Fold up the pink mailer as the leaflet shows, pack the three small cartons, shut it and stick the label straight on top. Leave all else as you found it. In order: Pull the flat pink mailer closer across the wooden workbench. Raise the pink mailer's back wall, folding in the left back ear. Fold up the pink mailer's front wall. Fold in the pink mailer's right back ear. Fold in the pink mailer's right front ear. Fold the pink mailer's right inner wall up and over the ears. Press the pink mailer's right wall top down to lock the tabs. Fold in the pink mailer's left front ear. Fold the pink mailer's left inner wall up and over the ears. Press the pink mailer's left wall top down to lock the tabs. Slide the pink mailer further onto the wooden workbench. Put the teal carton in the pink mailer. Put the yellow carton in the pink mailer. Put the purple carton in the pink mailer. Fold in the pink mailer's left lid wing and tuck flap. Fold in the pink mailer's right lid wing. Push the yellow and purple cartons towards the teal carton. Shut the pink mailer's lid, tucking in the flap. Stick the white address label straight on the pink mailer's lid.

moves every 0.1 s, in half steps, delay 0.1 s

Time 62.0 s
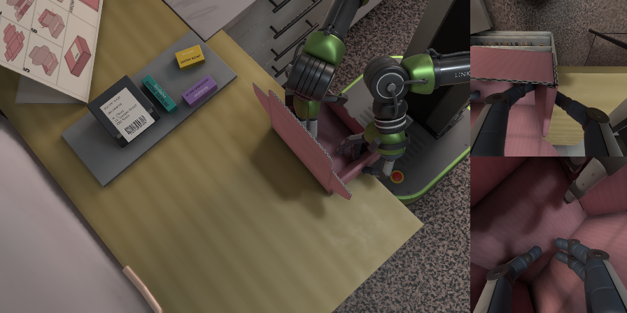C571 R517770349500590456501456410021t500480646i512518647m488518647e554701435 L547767330473593477560498420036t500511641i512474649m488441651e637702364

Lt500475483m500523501
Rt500479503 Lt500476483m500523499
Lt500476482m500523497
L493500505498502501500t500491496i500514496m500528492
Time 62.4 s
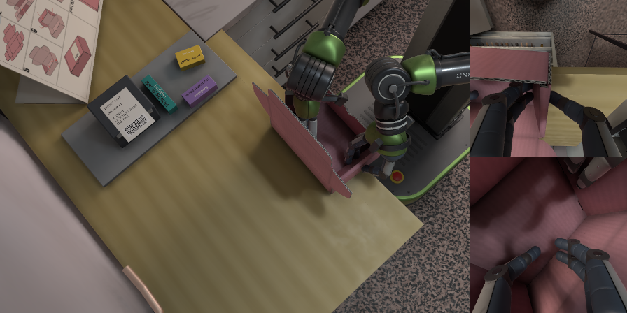C571 R517770349500590456502456410022t500479646i512518647m488518647e554701435 L548767330473594478560498420019t500505640i512469650m488468654e637702364

Rt500480504 L494498502504504505500t500497500i500524492m500535487
Rt500481504 L497496499510506509500t500486494i500531489m500541483
L499496496510506509500t500479488i500528490m500538484
R504518505 Lt500479487i500519492m500530486
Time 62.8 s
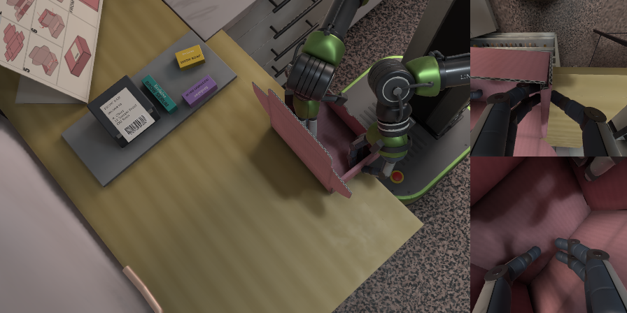C571 R517770349500590456502456410022t500479646i512518647m488518647e554701435 L548767330469594482557503418003t500507641i512486645m488487649e638702364

R504502505t500481504 Lt500479487i500515494
R504482505
R507460506493496498500t500483503 Li500515494
R507442508484492497500t500488502
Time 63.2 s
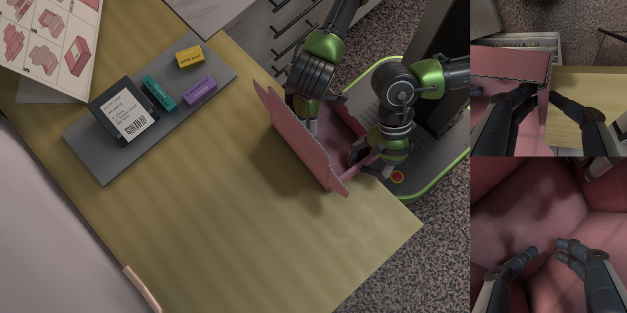C571 R517768349500590456501456410031t500470649i512518647m488518647e554701435 L547767330467593484556506417002t500506640i512486645m488487649e640702365

R510426509469484497500t500504499
R516418513457478495500t500515497
R516412515444470493500t500516496
R516414515438466493500t500511497 Lt500479487i500515494m500526488
